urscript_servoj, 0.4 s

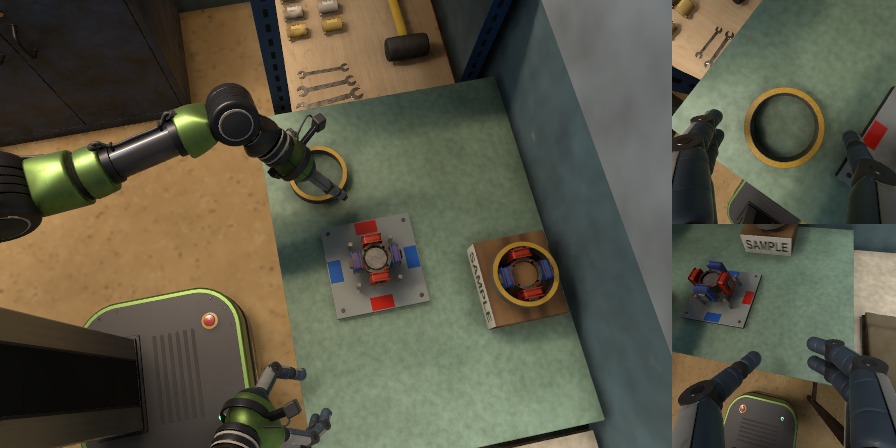R joints 2 -24 121 50 -78 55, 427 -123 128, 62 16 -77, 27 -96 1, 50, tips 0 -34 146, 12 33 147, -12 33 147. L joints 12 -9 103 35 -64 93, 507 271 59, 34 20 -92, 50 -86 0, 126, tips 0 75 145, 12 -74 147, -12 -74 147. Torso joints 772. Base. Camera 468 -118 982, 6 28 -96, 98 -20 0
servoj([0.0284, -0.4198, 2.1130, 0.8748, -1.3605, 0.9645]) # right
rq_move(154) # right
set_thumb([0.000, -0.034, 0.146]) # right
set_index([0.012, 0.033, 0.147]) # right
set_middle([-0.012, 0.033, 0.147]) # right
servoj([0.2083, -0.1579, 1.7992, 0.6098, -1.1209, 1.6210]) # left
rq_move(0) # left
set_thumb([0.000, 0.075, 0.145]) # left
set_index([0.012, -0.074, 0.147]) # left
set_middle([-0.012, -0.074, 0.147]) # left
set_torso([0.772])
set_base([0.000, 0.000, 0.0000])

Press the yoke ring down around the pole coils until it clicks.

servoj([0.0854, -0.5816, 2.2096, 0.8518, -1.1778, 1.0396]) # right
rq_move(153) # right
set_thumb([0.000, -0.034, 0.145]) # right
set_index([0.012, 0.034, 0.147]) # right
servoj([0.2078, -0.1584, 1.7994, 0.6102, -1.1195, 1.6214]) # left
set_thumb([0.000, 0.075, 0.146]) # left
set_index([0.012, -0.074, 0.146]) # left
set_middle([-0.012, -0.073, 0.147]) # left
